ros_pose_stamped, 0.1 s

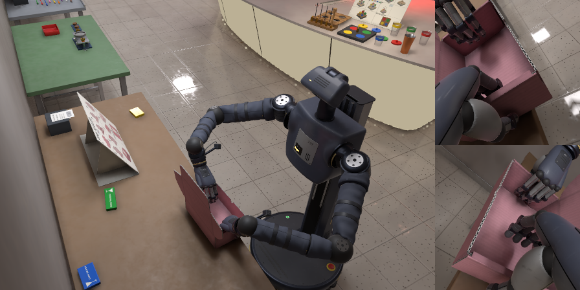R 523 -105 866, 1 0 -100, 0 100 0, 72, tips 15 3 125, 21 90 126, 4 90 125, -13 90 122, -28 92 108. L 518 111 828, -8 -1 -100, -7 100 0, 7, tips 16 -39 123, 21 -60 125, 4 -61 124, -12 -63 121, -27 -61 109. Base. Camera 1040 853 2045, -38 -67 -64, -88 48 3
right_pose: {position: {x: 0.5228, y: -0.1048, z: 0.8658}, orientation: {x: -0.001, y: 1.000, z: 0.000, w: 0.004}}
right_gripper: {position: 0.0718}
right_thumb: {thumb_x: 0.0150, thumb_y: 0.0033, thumb_z: 0.1245}
right_index: {index_x: 0.0210, index_y: 0.0900, index_z: 0.1255}
right_middle: {middle_x: 0.0036, middle_y: 0.0902, middle_z: 0.1251}
right_ring: {ring_x: -0.0132, ring_y: 0.0898, ring_z: 0.1219}
right_little: {little_x: -0.0280, little_y: 0.0923, little_z: 0.1082}
left_pose: {position: {x: 0.5178, y: 0.1114, z: 0.8283}, orientation: {x: 0.034, y: -0.999, z: 0.002, w: 0.041}}
left_gripper: {position: 0.0066}
left_thumb: {thumb_x: 0.0155, thumb_y: -0.0390, thumb_z: 0.1229}
left_index: {index_x: 0.0207, index_y: -0.0599, index_z: 0.1249}
left_middle: {middle_x: 0.0040, middle_y: -0.0613, middle_z: 0.1243}
left_ring: {ring_x: -0.0124, ring_y: -0.0628, ring_z: 0.1210}
left_little: {little_x: -0.0270, little_y: -0.0609, little_z: 0.1090}
base: {forward: 0.0000, left: 0.0000, turn_left: 0.000}

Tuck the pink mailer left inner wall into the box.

right_pose: {position: {x: 0.5155, y: -0.1048, z: 0.9039}, orientation: {x: 0.034, y: 0.998, z: 0.060, w: 0.006}}
right_gripper: {position: 0.0720}
right_thumb: {thumb_x: 0.0145, thumb_y: 0.0037, thumb_z: 0.1238}
right_index: {index_x: 0.0209, index_y: 0.0898, index_z: 0.1255}
right_middle: {middle_x: 0.0035, middle_y: 0.0901, middle_z: 0.1252}
right_ring: {ring_x: -0.0131, ring_y: 0.0901, ring_z: 0.1217}
right_little: {little_x: -0.0280, little_y: 0.0925, little_z: 0.1083}
left_pose: {position: {x: 0.5176, y: 0.1124, z: 0.8188}, orientation: {x: 0.034, y: -0.998, z: 0.002, w: 0.056}}
left_gripper: {position: 0.0000}
left_thumb: {thumb_x: 0.0158, thumb_y: -0.0424, thumb_z: 0.1219}
left_index: {index_x: 0.0205, index_y: -0.0564, index_z: 0.1239}
left_middle: {middle_x: 0.0041, middle_y: -0.0598, middle_z: 0.1243}
left_ring: {ring_x: -0.0124, ring_y: -0.0625, ring_z: 0.1211}
left_little: {little_x: -0.0276, little_y: -0.0614, little_z: 0.1090}
